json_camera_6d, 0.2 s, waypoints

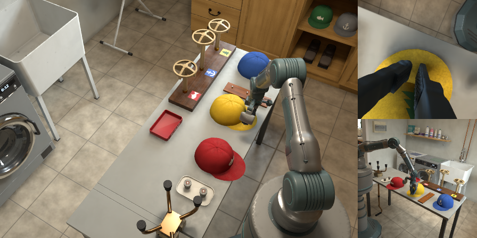R 374 -7 1758, 0 61 79, -44 71 -55, 11. Base. Camera 1422, 0 -61 -80
{"arm": {"position": [0.374, -0.007, 1.758], "rotation": [0.900, 0.342, -0.271, -0.436, 0.711, -0.551], "gripper": 0.011}, "base": [0.000, 0.000, 0.000]}

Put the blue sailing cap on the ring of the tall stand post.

{"arm": {"position": [0.374, -0.006, 1.759], "rotation": [0.900, 0.343, -0.270, -0.436, 0.712, -0.550], "gripper": 0.011}, "base": [0.000, 0.000, 0.000]}
